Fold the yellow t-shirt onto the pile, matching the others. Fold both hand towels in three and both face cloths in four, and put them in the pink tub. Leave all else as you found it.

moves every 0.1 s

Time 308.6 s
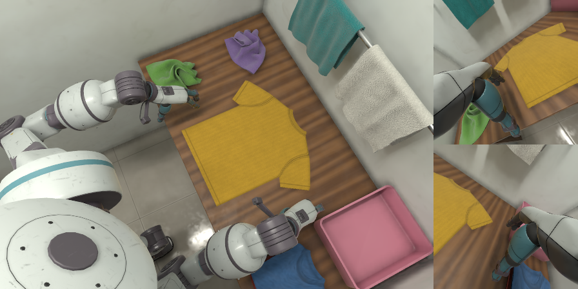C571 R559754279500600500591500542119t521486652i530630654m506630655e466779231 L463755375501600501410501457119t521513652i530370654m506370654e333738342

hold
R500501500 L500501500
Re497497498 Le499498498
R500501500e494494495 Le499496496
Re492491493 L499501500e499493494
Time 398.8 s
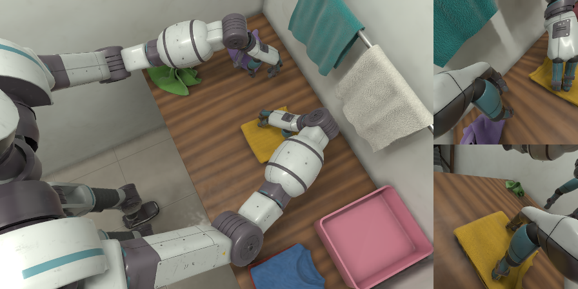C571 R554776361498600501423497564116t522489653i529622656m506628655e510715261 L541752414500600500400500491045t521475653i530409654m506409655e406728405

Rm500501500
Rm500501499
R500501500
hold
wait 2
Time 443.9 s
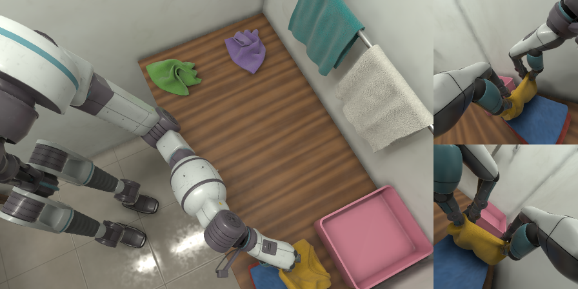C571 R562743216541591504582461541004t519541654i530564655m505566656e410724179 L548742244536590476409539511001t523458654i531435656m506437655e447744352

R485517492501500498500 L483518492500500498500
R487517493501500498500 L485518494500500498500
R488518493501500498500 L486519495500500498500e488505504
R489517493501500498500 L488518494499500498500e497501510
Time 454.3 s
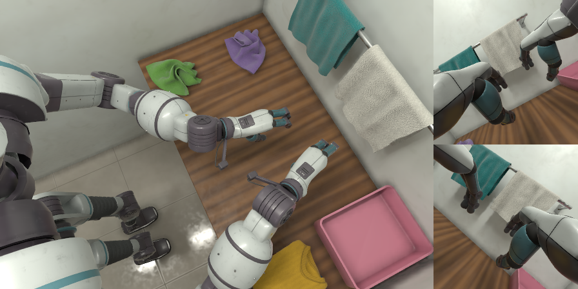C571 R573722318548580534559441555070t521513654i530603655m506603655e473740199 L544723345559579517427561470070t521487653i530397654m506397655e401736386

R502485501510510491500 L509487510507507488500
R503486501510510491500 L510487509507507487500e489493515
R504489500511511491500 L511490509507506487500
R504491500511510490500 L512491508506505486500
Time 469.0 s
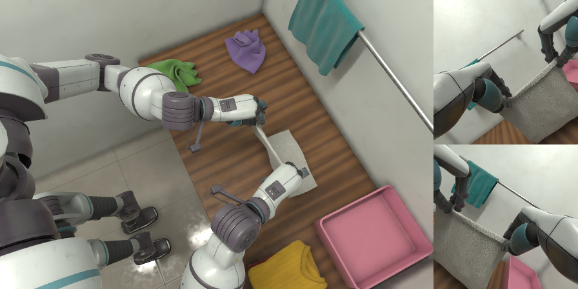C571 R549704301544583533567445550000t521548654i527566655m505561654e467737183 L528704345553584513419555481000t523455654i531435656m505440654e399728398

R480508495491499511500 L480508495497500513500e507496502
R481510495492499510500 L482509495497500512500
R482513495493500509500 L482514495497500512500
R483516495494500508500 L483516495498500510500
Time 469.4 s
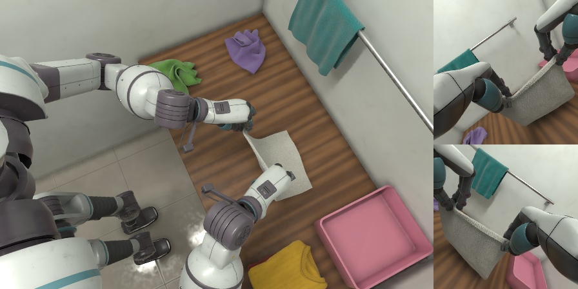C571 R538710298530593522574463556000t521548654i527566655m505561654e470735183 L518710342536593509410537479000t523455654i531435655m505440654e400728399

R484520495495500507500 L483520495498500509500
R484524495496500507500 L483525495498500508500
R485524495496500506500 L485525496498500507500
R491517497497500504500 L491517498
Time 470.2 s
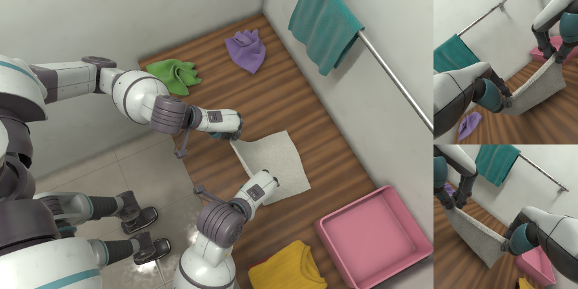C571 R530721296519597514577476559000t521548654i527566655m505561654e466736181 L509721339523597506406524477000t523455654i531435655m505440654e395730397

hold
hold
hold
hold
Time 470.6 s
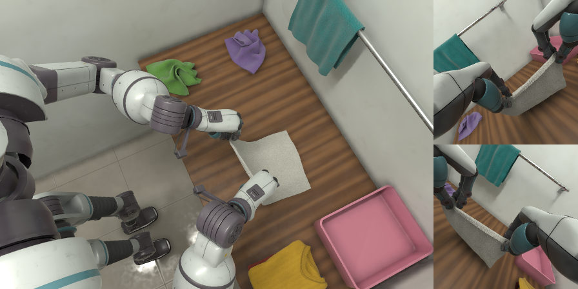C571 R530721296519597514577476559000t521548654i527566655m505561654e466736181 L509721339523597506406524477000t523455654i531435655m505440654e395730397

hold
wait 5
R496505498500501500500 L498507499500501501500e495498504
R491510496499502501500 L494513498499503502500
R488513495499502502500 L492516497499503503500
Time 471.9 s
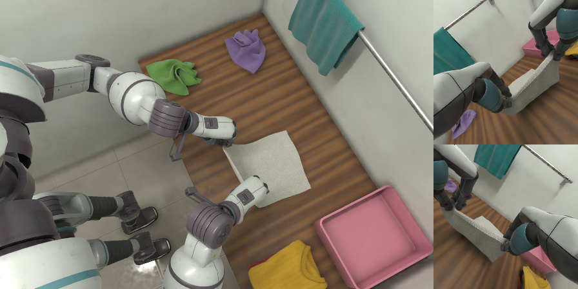C571 R522729292516598511581481555000t521548654i527566655m505561654e457738179 L504731337517598504403518483000t523455654i531435655m505441654e389730398

R488516495498503502500 L492518497499503503500
R488516495498503502500 L491519497499503503500
R488517495498503503500 L491519497499502503500
R488519495498501503500 L490521496499501503500
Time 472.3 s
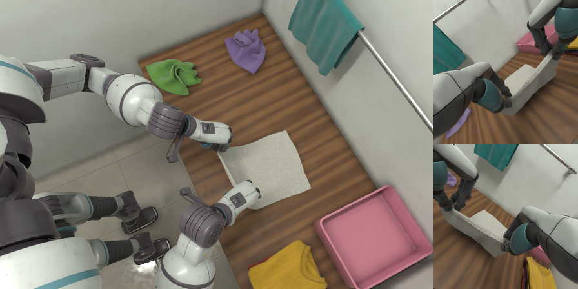C571 R518736291513599508584485552000t521548654i527566655m505561654e451740178 L500737335513599502402514487000t523455654i531435655m505441654e384730399

R488521495498500503500 L489523496500500503500e487501500
R487523495498500503500 L487524496500500503500
R486524495498500503500e486499490 L487524497500500504500
R487525495498500504500e487498491 L489523497499500504500
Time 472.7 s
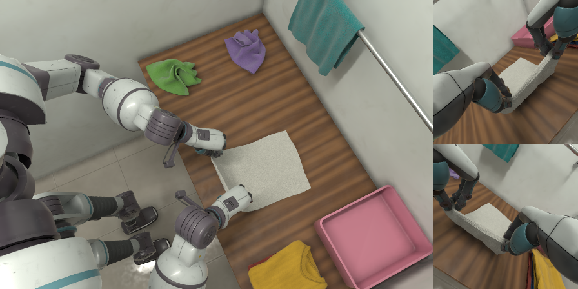C571 R512745289509599505585490552000t521548654i527566655m505561654e444740174 L495747333509600501401509487000t523455654i531435655m505441654e378731398

R490523496498500504500e489499493 L492520497499500504500
R493518498498500504500e495499498 L497514499500500504500
R497514499497500504500 L502511501499500506500
R506509502496500506500 L511507504499500508500
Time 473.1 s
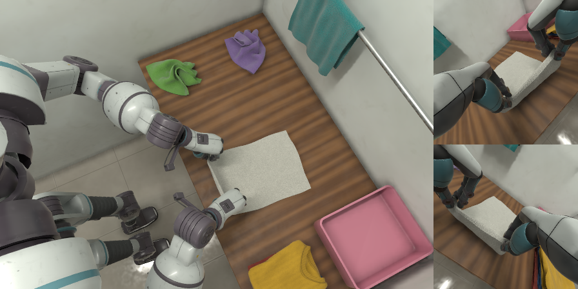C571 R508753287503600502585496552000t521548654i527566655m505561654e442740173 L492754332502600501401503487000t523455654i531435655m505441654e378732397

R514506505495500508500 L517506506499500509500
R520505507495500508500 L521505507499500509500
R521505507495500508500 L521505507499500509500
R520505507495500508500 L519506507499500509500
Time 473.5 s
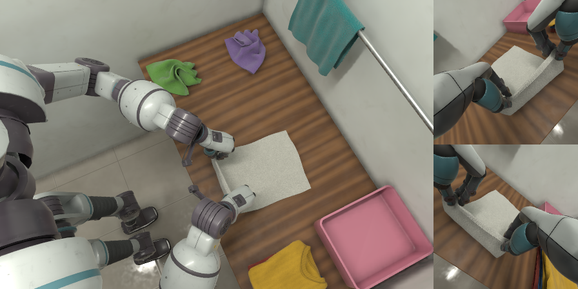C571 R514757289492600495585510551000t521549654i527567655m505561654e452741181 L499757335488599499401488488000t523455654i531435655m505441654e389732396

R519506507495500508500 L519507507499500508500
R519508507496500508500 L519509507499500508500
R520509507496500508500 L519510506499500508500
R520509506495500507500 L518510507499500508500
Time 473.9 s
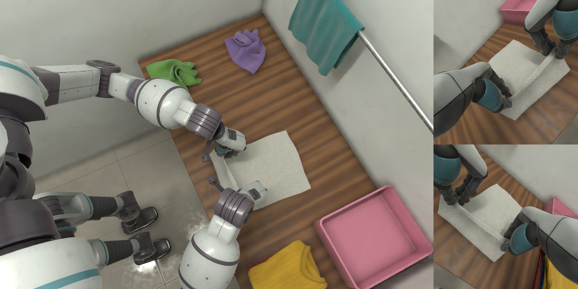C571 R521760292480597488583523550000t521549654i527567655m505561654e461742190 L506760337476597497404476488000t523455654i531435655m505441654e400732394

R519510506495500507500 L517510506499500508500
R517510507496500507500 L516511506500500508500
R516511506496500507500 L516511506500500507500
R516512505496500506500 L515512506499499507500
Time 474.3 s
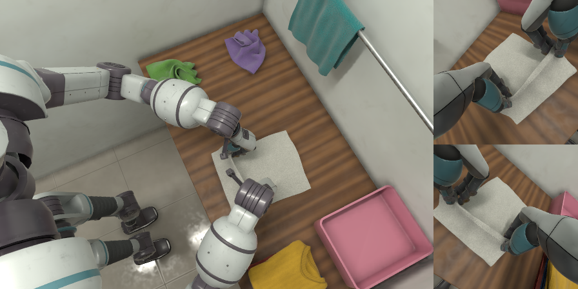C571 R528764294470594482580535548000t521549654i527567655m505561654e469742199 L513765339465593496407465488000t523455654i531435655m505441654e409731391

R516513505497500506500 L515513506499500507500e519495496
R515513506497500506500 L514514505500500507500e519495496
R515514505496500506500 L514513506500500506500
R514515505496500505500 L513515505499500506500
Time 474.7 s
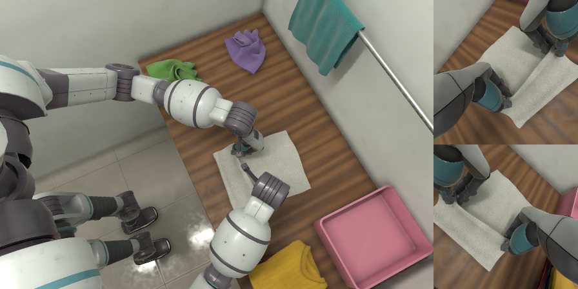C571 R534770297461589477576545546000t521549654i527567655m505561654e475741206 L519770341455589494412455489000t523455654i531435655m505441654e417729389

R513514504497500505500 L513514505499500506500
R508509502 L508509503
hold
R500500500
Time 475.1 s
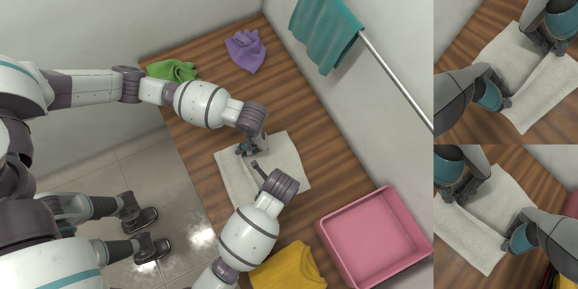C571 R538774298457587474574550545000t521549654i527567655m505561654e478740209 L522774342450586493414450489000t523455654i531435655m505441654e422728387

R500499500500500500500
hold
hold
hold
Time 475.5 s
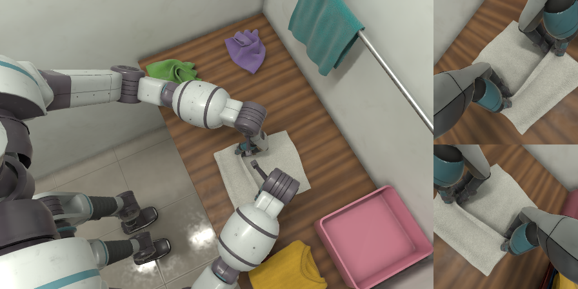C571 R538773298457586474574550545000t521549654i527567655m505561654e478740210 L522774343451587493414450489000t523455654i531435655m505441654e421728387

R500500499
hold
hold
hold
hold
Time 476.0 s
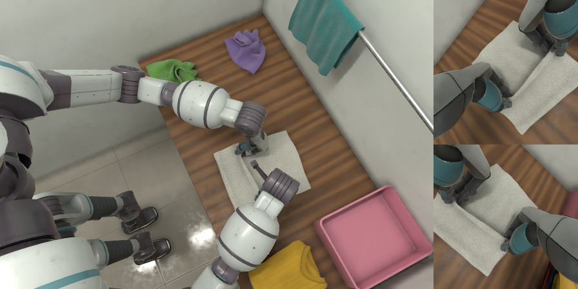C571 R537773298457587474574550545000t521549654i527567655m505561654e478740210 L522773342451587493414450489000t523455654i531435655m505441654e421728387

hold
hold
R501501500t504532486i502479491m502492496 L501501501t502467486i497520491m502506496
R503502500t502514494i502494497m501504499 L503502502t500484493i498505496m501494499
R504502501t499491499i501511499m501517501 L504502502t498506499i497487500m500480501
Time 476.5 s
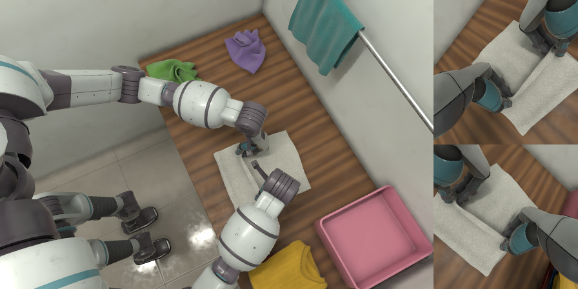C571 R538774298457587474574550545000t524549654i532567656m506562654e478740210 L522774343451587493414450489000t524455654i534435655m506439654e422728387

R504501501t497481499i498518500m500523501 L504501501t497516499i497480500m500475501
R503500501t498478500i499520500m500521501 L503500501t499519500i498480499m500478501
R503500501500500499500t499486500i500512500 L503500501t500513500i499487499m500489500
R504500502501500497500t500495500i500504499m500504500 L505500502501500497500t500504500i499496500m500497500
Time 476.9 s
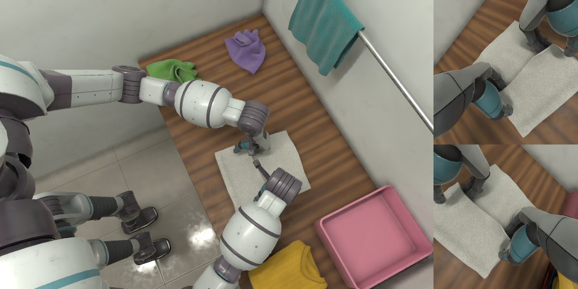C571 R540774298458587474574549545037t521529653i530587655m506586654e479739210 L524774344451587494414450489038t521471653i530412654m506413654e423728386

R506501502503500495500 L507500502501500494500
R508501503504500494500t500501500i500499500 L508501503501500493500t500499500m500501500
R509501503504500493500 L509501504501500492500i500501500
R510500503504500493500 L510500504501500492500
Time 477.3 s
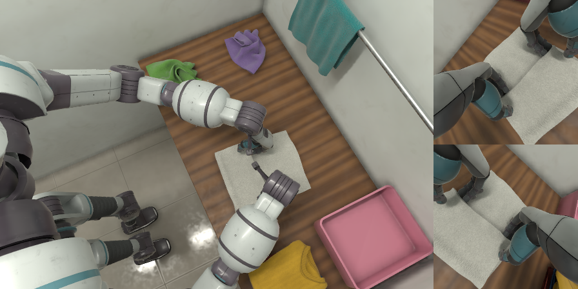C571 R544775300466592479578540547036t521530653i530586655m506587654e478740209 L528775345460592495409460488037t521471653i530413655m506414654e421728387

R511500503505500493500 L511500504501500491500
R512498504505500493500 L512499504501500491500
R513498505505500492500 L513498504501500491500
R515496505505500492500 L516495505501500490500
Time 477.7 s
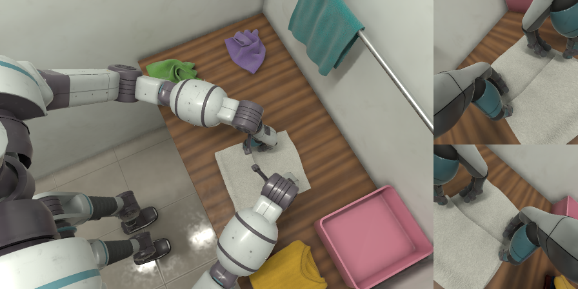C571 R549774302474595484582530549036t521530653i530586655m506587654e476740207 L533774347470595496405470488037t521470653i529413655m506414654e419729388

R516496505505500492500 L517495506501500490500
R517496506505500492500 L518496507501499491500
R518498506504501493500 L519499508501499492500
R520499506503501494500 L520500508501498494500
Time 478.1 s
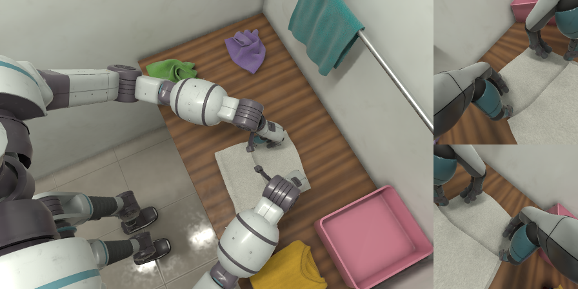C571 R557772304485599491585517550036t521530653i530586655m506587654e476740206 L542773350484599498402484486037t521470653i529413655m506414654e418729388

R521500507503502495500 L521500509501497495500
R521501507503502496500 L522500508501497495500
R521502507503502496500 L521502509501497495500e509497498
R521501506502502496500 L521502509501498495500
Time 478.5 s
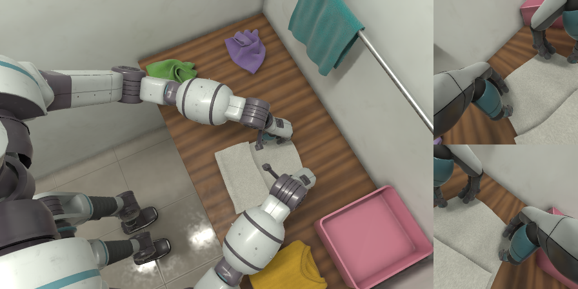C571 R567773308491599495587510549036t521530653i530586655m506587654e478740209 L552773354490600499402490482037t521470653i529414655m506414654e422728386

R521502506502502496500 L521502509501498496500
R521502506502502496500 L521502509501498496500
R521503506502502496500 L521502509501497496500
R520503507502501496500 L520503509501497496500
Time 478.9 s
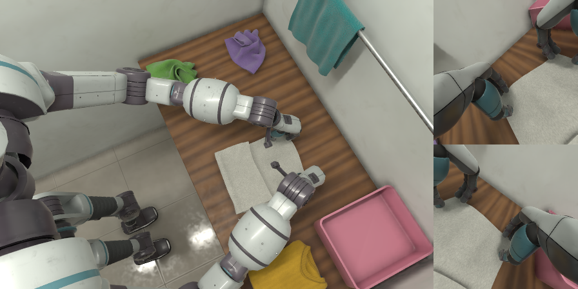C571 R575774310495600498588506547036t521530653i530586655m506587654e481739213 L560774357495600499402495479037t521470653i529413655m506414654e427727384

R518504506502501496500 L519504508501498496500
R512502503 L512503506
R505500501
L500499500
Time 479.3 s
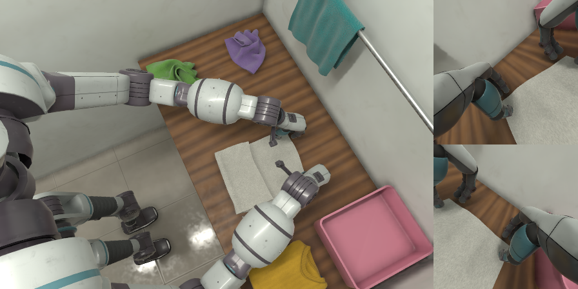C571 R580775312498600499589502546036t521530653i530586655m506587654e482738216 L565775360498600500403498477037t521470653i529414655m506414654e429727383

hold
hold
hold
R500501500 L501501500
R500501501
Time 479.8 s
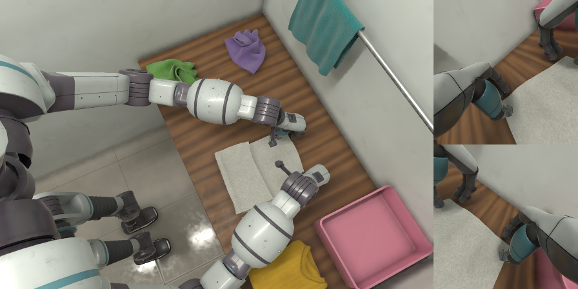C571 R580775312499600499589502546036t521530653i530586655m506587654e482738215 L565775360498600500403498477037t521470653i529413655m506414654e429727383

hold
hold
hold
R501502500 L501502501
R502504500 L501504501500500499500
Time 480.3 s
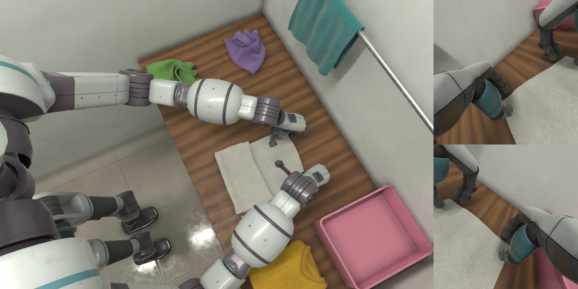C571 R580775312499600499589502546036t521530653i530586655m506587654e482738216 L566775360498600500403498477037t521470653i529413655m506414654e430727382

R502506501 L501506501
R501506501 L500507502
R501507501 L501507501500500499500
R500507500 L500506500
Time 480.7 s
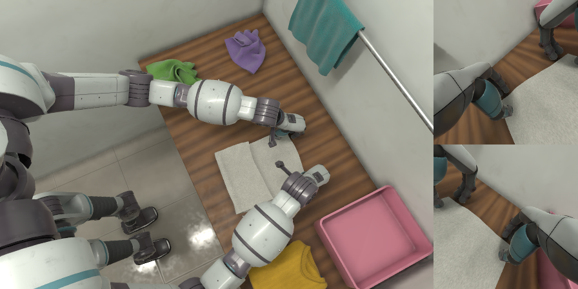C571 R581777312498600499589502546036t521530653i530586655m506587654e482739216 L566778360499600500403499477036t521470653i529414655m506414654e429727382

R500506500 L500506500
R500505500 L500505500
L500504500
hold
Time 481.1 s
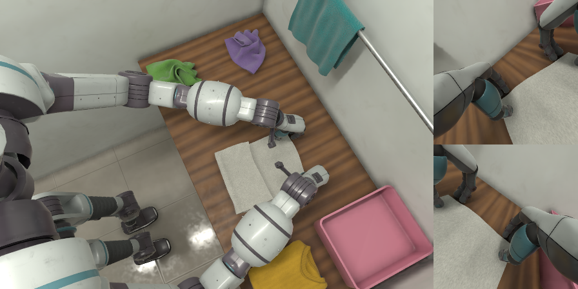C571 R581779312499600499589502546036t521530653i530586655m506587654e482739217 L566779360500600500403500477036t521470653i529414655m506414654e429728381

Lt500500501
Rt501499501
Rt501500501i500498500m500498500 Li500503500m500501501
R499503500t500504500i500495500m500495500 L499504500t500497500i500506500m500505500
R498503499t500505500i500495500m500495500 L498504500t500494500
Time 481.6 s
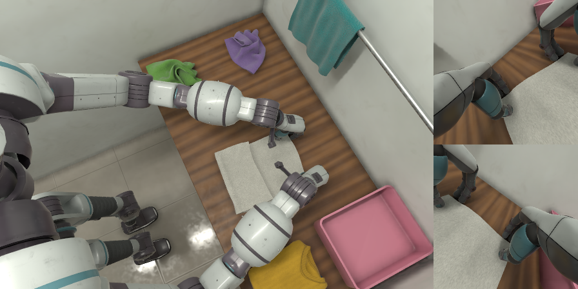C571 R580779312498600499589502546031t521532653i530583655m506583654e482739217 L566779360499600500403499477032t521469653i529417655m506416655e429728381

R498503499t500505500i500495500m500495500 L497504499i500506500m500506500
R498503499t501504500i500495500m500495500 L497504499t500495500i500506500m500505500
R499503499t501504500i500495500m500495500 L497504500t501495500i500506500m500505500
R499503499t501504500i500494500m500495500 L497504500t501495500i500506500m500506500
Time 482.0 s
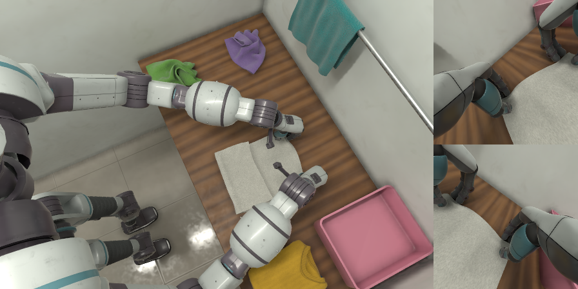C571 R579779312498600499589502546021t521536653i530577655m506578655e481739216 L564779360499600500403499477019t521463653i529424655m506423655e428728382

R498503499t501504500i500494500m500495500 L497504500t501495500i500506500m500505500
R498503498t501505500i500494500m500495500 L497504500t501495500i500507500m500505500
R498503498t501505500i500494500m500495500 L498504500t501495500i500507500m500506500
R498503499t501505500i500494500m500495500 L498504500t501495500i500507500m500505500
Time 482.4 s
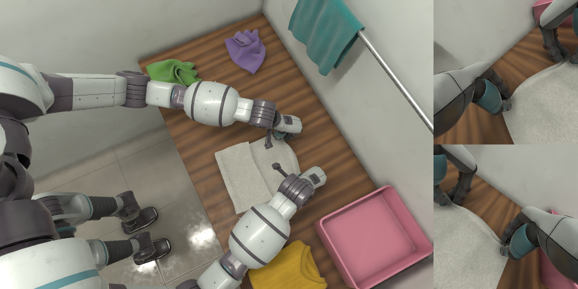C571 R578779311498600499589502546010t521541653i530571655m506572655e480739215 L563779359500600500403500477007t521458654i529432655m506430655e427729382

R498503499t501505500i500493500m500495500 L497504500t500494500i500507499m500506500
R498503498t501505500i500493499m500494500 L497504500t501494500i500507499m500506500
R498503498t501505500i500492499m500494500 L497504499t500494500i500504499m500506500
R498503498t501506500m500494500 L497505499t500498499m500507499
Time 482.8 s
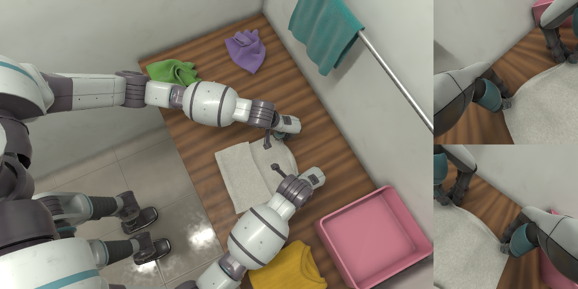C571 R578779311499600500589502546000t521545654i530565656m506566655e479740214 L562779359500600500403500477002t521456654i530433656m506434656e426729382

R498503499t501506500m500494499 Lt501485496i500513496m500506497
Rt501503499i500496499m500498499 L498505500t503473491i499521492m501509495
Rt502514496i499487496m500494497 Lt504463485i498527488m501512493
Rt503526490i498479492m501490495
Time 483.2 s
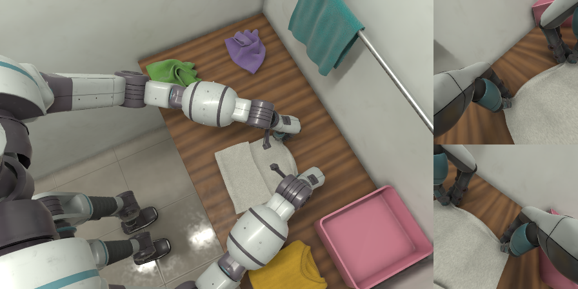C571 R577779311499600500589501546000t521546654i530565656m505563655e479740214 L562779359500600500403500477000t522455654i531435656m505437655e425729382

Rt504535485i498474488m501487493
hold
hold
Rt506527488m502492496
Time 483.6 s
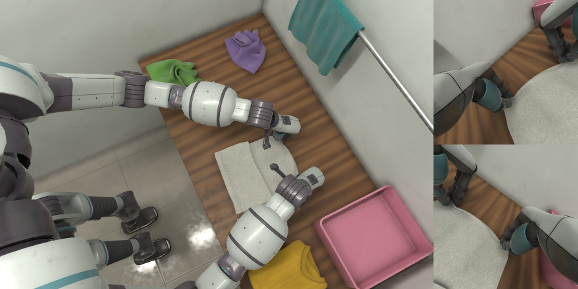C571 R577779311499600500589501546000t519553652i530561654m505558653e479740214 L562779359500600500403500477000t522455654i531434656m504437654e425729382

Ri499479490m502493496
hold
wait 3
R501502499t505522490i499483492m500496497
R501499499500500499500t503502497i500501498m500510500
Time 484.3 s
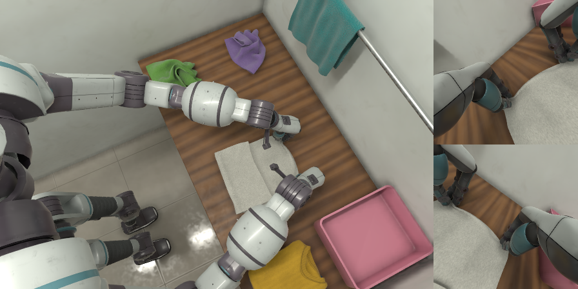C571 R577779310499600500589501546000t520553652i531562655m506559653e479740214 L562779359500600500403500477000t522455654i531434656m504437654e425729382

R501498500t502482501i500518501m499524501
R501497500t502476502i500522501m499526502
R501496500501500499500t502473503i500518501m500518502
R501496500t500485501i500512500m501508501
